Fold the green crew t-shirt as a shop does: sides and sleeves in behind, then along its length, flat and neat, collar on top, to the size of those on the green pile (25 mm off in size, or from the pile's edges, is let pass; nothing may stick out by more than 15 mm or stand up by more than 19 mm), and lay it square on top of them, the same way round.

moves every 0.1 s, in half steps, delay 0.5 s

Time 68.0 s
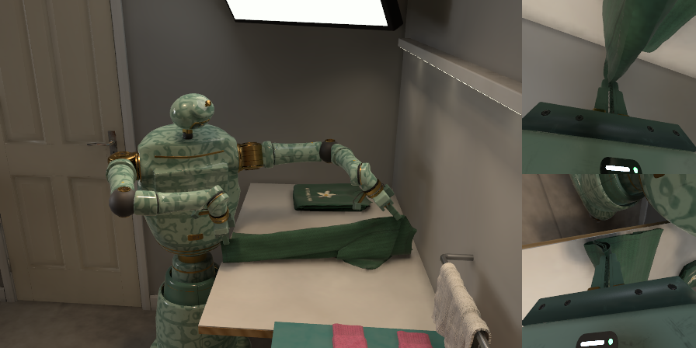C519 R468701647512591539494462592004e392644606 L620679647565576502498500600005e567638716

R501500486503502506500 L501524474500502504500
R500500484502502504500 L501524474500502504500
R498500484502502504500 L499524474
R499500486504502504500 L499522474500502502500
R501500486504502504500 L501522472500502504500
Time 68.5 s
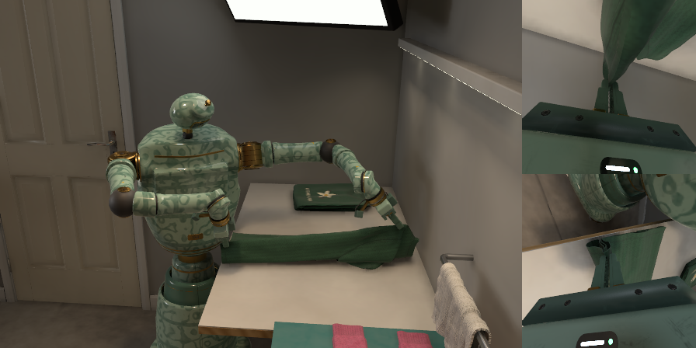C519 R468701643509590542497458591004e392644606 L621686639563578501501498600005e567636708

R499502486505502506500 L501522472502504504500
R498502484 L499522474
R498504484504502504500 L499522474500502502500
R498506484504502504500 L497520472
R498508484504502504500 L497520472500504500500
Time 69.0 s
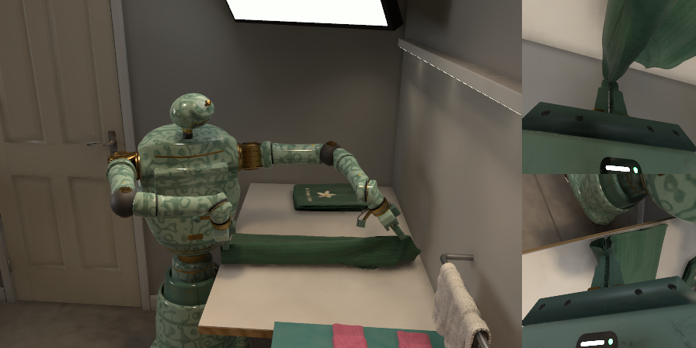C519 R468702639507589544500456590004e393645607 L621693632560580501502497600005e566636699

R498508484504502502500 L497520472500504500500
R499506486506502501500 L497522472e489504465
R498506484506502501500 L497522472500502502500
R498506484504502504500 L497520470
R498506484504502504500 L497520472500504500500
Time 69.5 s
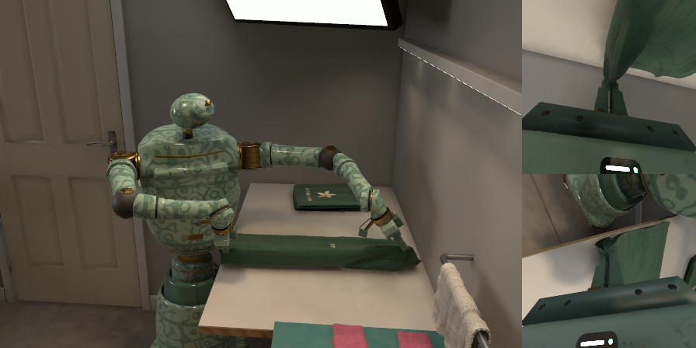C519 R468703635504588547503453588004e394645607 L621698625559581500504497600005e565637691

R497506488 L498516478
R497504492502502502500 L499510486
L497504492
L498500498498500500500
L500498500
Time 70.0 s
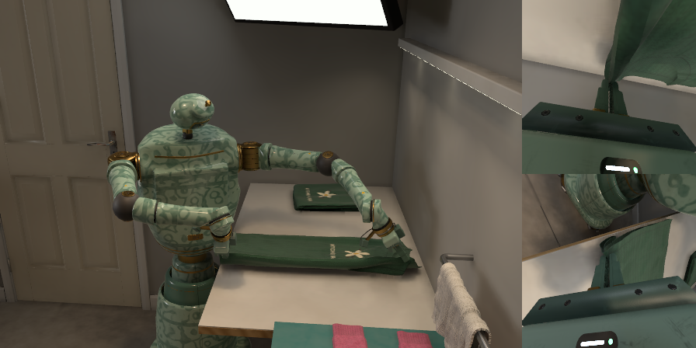C519 R468705630503585552506448585004e394648607 L621705617558581499507496600005e561640680

hold
hold
hold
hold
hold
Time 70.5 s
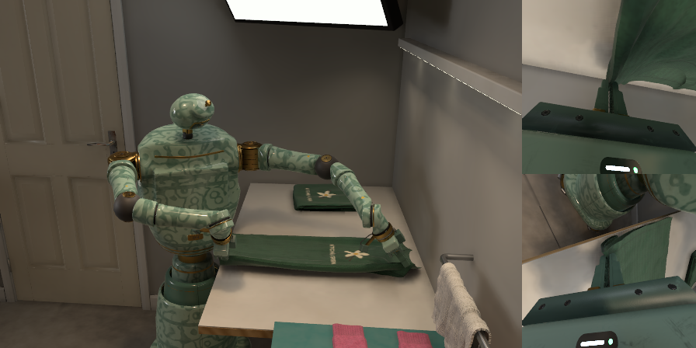C519 R467706629503585553507447585004e395649607 L621707614558581498507497600005e560641678

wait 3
R500500498
R500504496502500500500 L498502496
R498508496 L497506490500502498500
R497512494502502500500 L498512482
R497514492502504500500 L498516480500502498500
R497516490504502500500 L496516478500502496500
R497518490504502498500 L496514478500504496500
R499518492 L496514478
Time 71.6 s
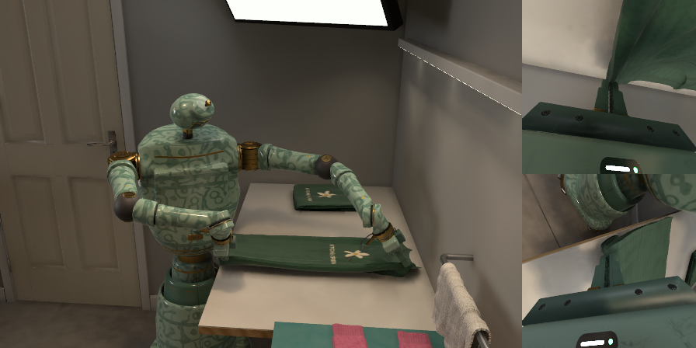C519 R467706628503585553507447584004e395650607 L621707614558581498508497600005e559642677

R499518490502502500500 L496516480500502496500
R499520490504502500500 L496518480500502496500
R497520490504502500500 L498516480500502496500
R497516492504502500500 L498512484
R500512496 L497508488498502498500
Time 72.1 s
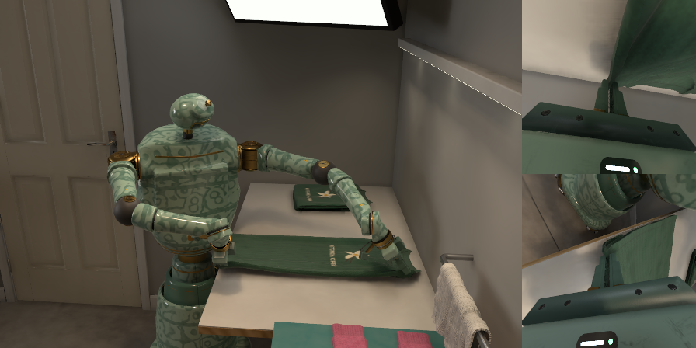C519 R467711626505583555509444583004e394653608 L620711608560580497510496599005e555646670

R500506498
hold
hold
L500500500
R500498498502500498518 L500500498500500500517
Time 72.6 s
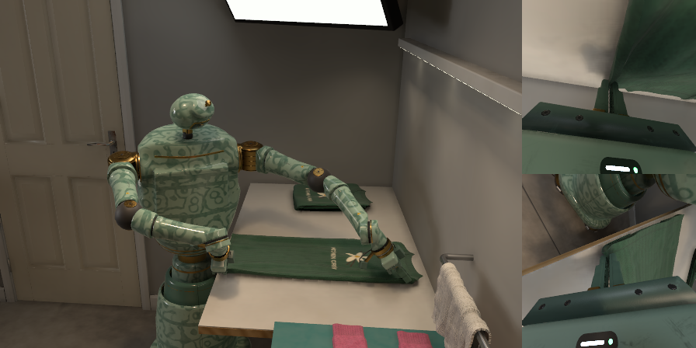C519 R467716623506581558510442581004e395657609 L620716603562578496511496599005e551650665

R500496496 L500498496
R499494494500500500500 L500496496
hold
R499496494500500500504 L498496496500500500507
R497496486 L493494493
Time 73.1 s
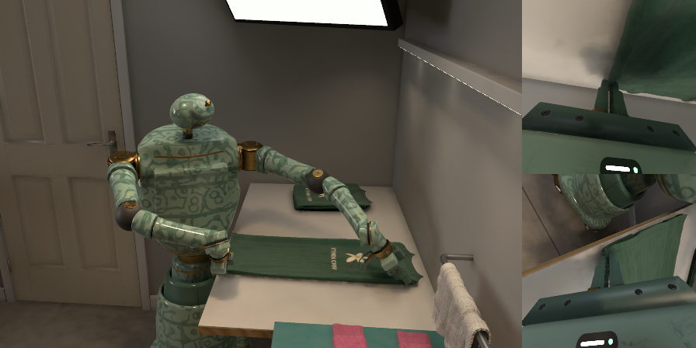C519 R467716623506581558509441580018e395657609 L620716603562578495511497599022e551650665

R496494478 L491492487
R496492476 L493490487
R496486478498500500507 L491484491500500500506
R498474482e500498498 L485472495
R498464484e500496498 L484462498500500498500
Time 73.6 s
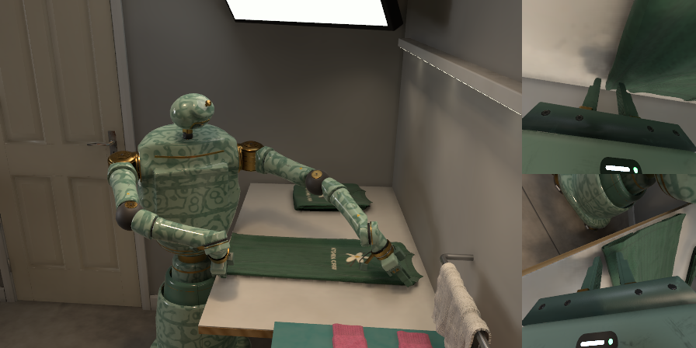C519 R466716620506581559509441580026e395657609 L619715601562578495512497599029e550651663

R496462484 L482460500
R501458486496500500512 L476456502500500500510e518462516
R509452493488500501500 L471450509e521454526
R518444498482502502500 L465444515
R518442500478502502500 L464442518
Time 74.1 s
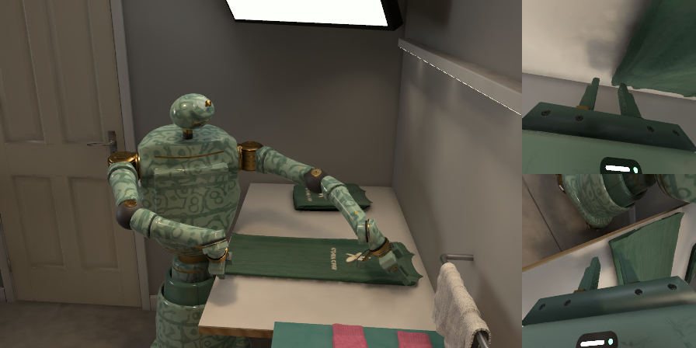C519 R466710615507581558509441581033e395656608 L616710599563578495512497599035e550647663

R516450498480500502500 L469448515
R512460499486500501500 L475460511
R508474499492500501500 L484476506
L492488503
hold
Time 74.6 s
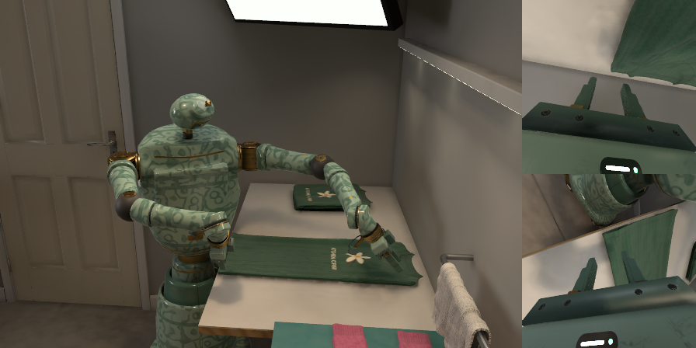C519 R468697613506587548511451587045e396645607 L608697601563578495512497599045e556636671

hold
hold
R496498498498500500500
R486500483494496497500e481488496
R466502457485492489500e455472488
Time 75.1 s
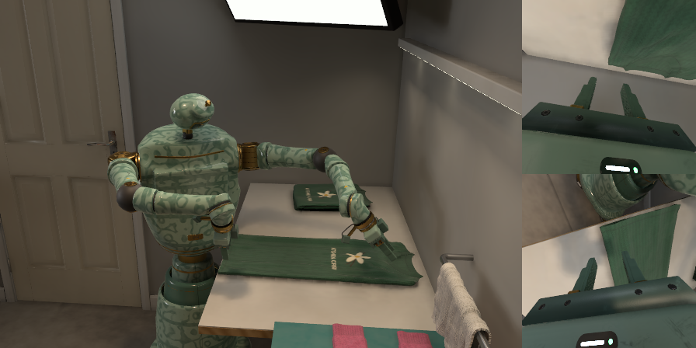C519 R470692612505591542511458590045e398640608 L604691602563578495512497599045e557633674

R439502430474486482500e422462482
R417498414468480477500e398452484
R405496413463476475500e383444493
R404492425464474477500e386448503
R414494442470474481500e400460510
R436494462479480486500e423470514
